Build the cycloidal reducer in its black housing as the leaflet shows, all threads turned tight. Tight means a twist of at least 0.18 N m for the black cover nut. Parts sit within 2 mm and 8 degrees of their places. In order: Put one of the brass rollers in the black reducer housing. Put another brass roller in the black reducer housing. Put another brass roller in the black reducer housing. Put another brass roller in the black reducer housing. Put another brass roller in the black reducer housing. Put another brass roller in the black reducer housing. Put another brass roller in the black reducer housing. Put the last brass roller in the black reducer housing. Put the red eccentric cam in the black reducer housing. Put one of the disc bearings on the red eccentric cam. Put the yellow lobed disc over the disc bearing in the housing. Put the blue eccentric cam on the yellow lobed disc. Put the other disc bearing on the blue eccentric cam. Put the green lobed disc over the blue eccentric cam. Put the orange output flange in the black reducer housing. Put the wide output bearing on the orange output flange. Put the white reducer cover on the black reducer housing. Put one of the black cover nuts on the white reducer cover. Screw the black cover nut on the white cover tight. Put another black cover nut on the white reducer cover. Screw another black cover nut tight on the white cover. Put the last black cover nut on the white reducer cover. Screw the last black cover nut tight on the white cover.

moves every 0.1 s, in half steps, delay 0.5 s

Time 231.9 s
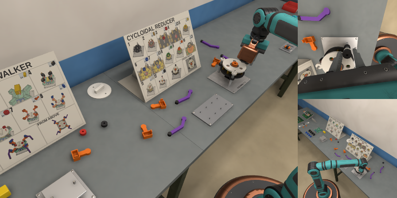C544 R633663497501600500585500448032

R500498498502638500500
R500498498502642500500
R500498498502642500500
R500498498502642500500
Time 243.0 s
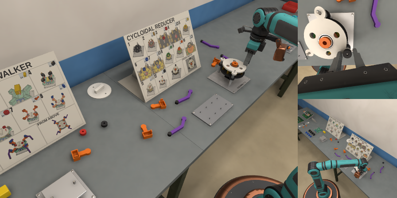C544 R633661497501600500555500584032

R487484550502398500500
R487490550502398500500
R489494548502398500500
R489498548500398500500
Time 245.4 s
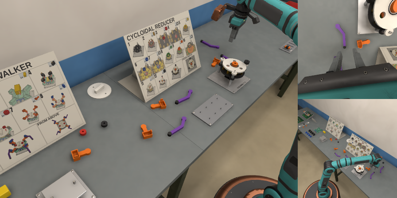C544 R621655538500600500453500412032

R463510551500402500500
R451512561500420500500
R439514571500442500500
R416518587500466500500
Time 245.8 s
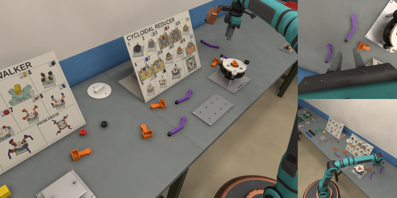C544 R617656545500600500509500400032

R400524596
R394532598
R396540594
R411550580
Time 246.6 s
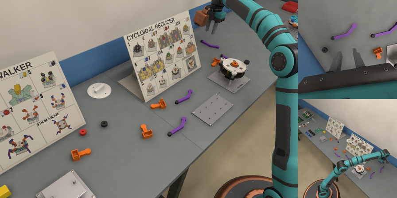C544 R595662570500600500566500425032

hold
hold
hold
hold
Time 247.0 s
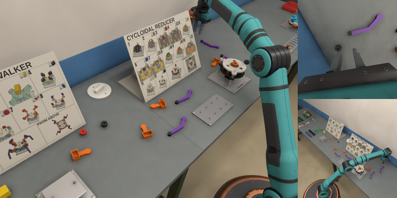C544 R583673581500600500566500425032

R500502498500500500540
R500506498500500500540
R500516500500500500540
R500522498500500500522
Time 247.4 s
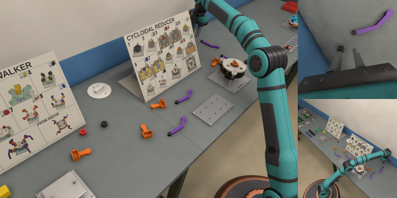C544 R583675581500600500566500425032

R500530498
R500534498
R500534498
R500530498
R500524498
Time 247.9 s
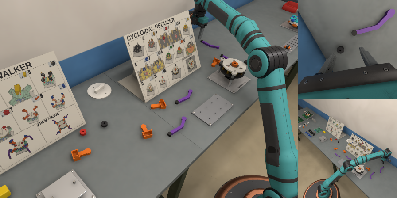C544 R583678582500600500566500425084

R500514498
R500508498
hold
hold
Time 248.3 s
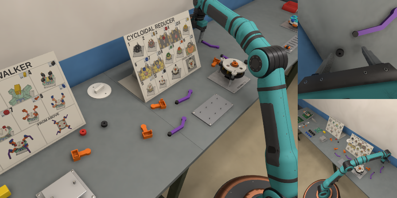C544 R583683582500600500566500425084

hold
R500498498500500500460
R500498498500500500460
R500498498500500500460
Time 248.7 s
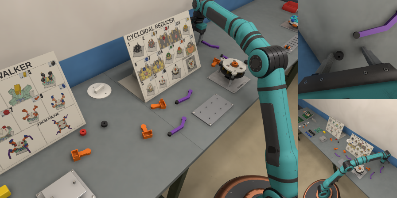C544 R583686582500600500566500425084

R500496498500500500460
R500496498500500500460
R500496498500500500475
hold
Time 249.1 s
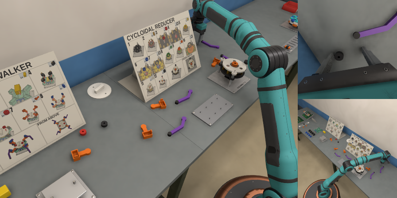C544 R583686582500600500566500425050

hold
R500480498
R500458498
R502424496502496500500
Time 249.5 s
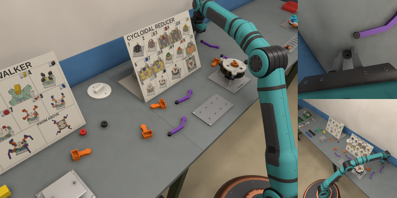C544 R583686582500600500566500425024

R506400494500492500500
R520390484500486500500
R540396473500480500500
R561414457500476500500
R575430441500470500500
R575446421500466500500
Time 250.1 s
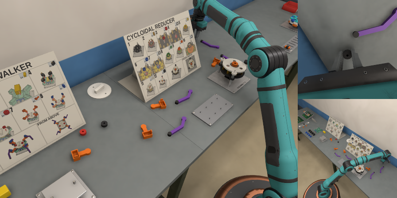C544 R583679582500600500567500426024

R566456401500462498500
R552462377500458498500
R541464357500452498500
R529468342500448500500
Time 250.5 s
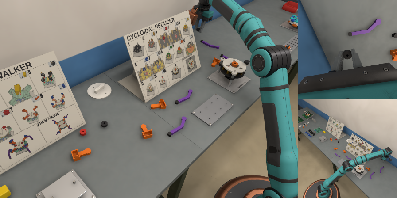C544 R591662576500600500576500435024

R521470332498446500500
R515474328498446500500
R513478328498446500500
R511486336498452500500
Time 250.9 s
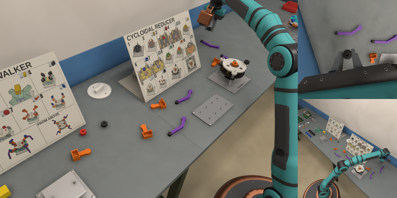C544 R601656558500600500589500455024

R511496348498458500500
R508512374498468498500
R506528400498474498500
R503540436498482500500
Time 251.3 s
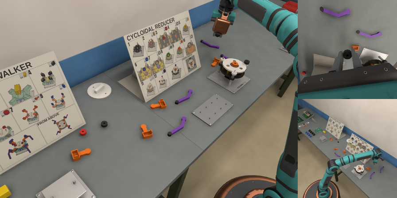C544 R604652531500600500599500484024

R503544464500488500500
R500532484
R500516492500498500500
R500504496
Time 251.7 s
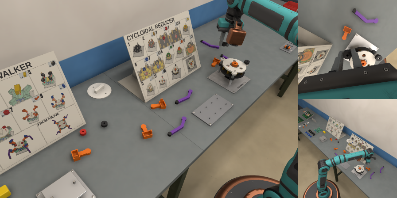C544 R605652511501600500600499504024

hold
hold
hold
R500500498
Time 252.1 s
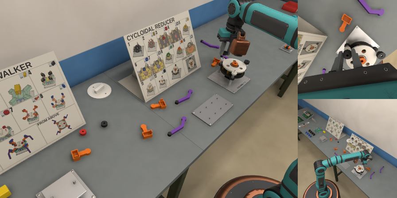C544 R606659505501600500599499511024

R500504498
R500508498
R502508498
R502508498
R502510498
R500510498
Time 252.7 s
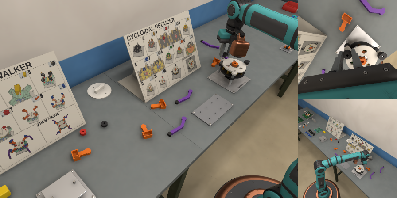C544 R606660505501600499599499511024

R500508498
R500504498
hold
hold
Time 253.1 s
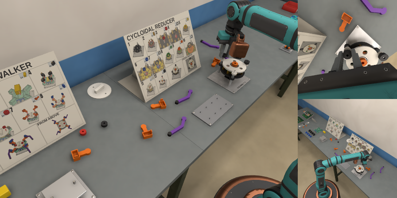C544 R606662505501600499599499511024

hold
hold
R502500498
hold
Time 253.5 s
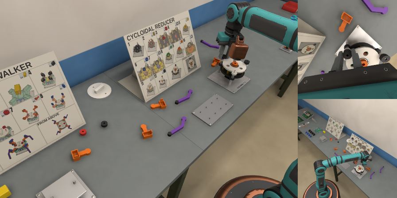C544 R606663505501600499599499511024

hold
R502500500500546500500
R502500500502592500500
R502500500502628500500
R502500500502640500500
R502500500502644498500
R500500500502646498500
R500500500502646498500
R500500500502646498500
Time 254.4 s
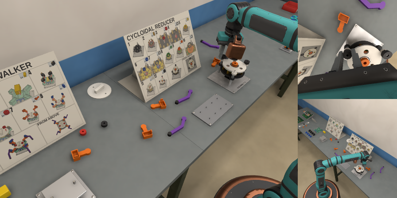C544 R606663505501600499596499472024

R500500500502646500500
R500500500502646500500
R500500500502646498500
R500500500502646498500
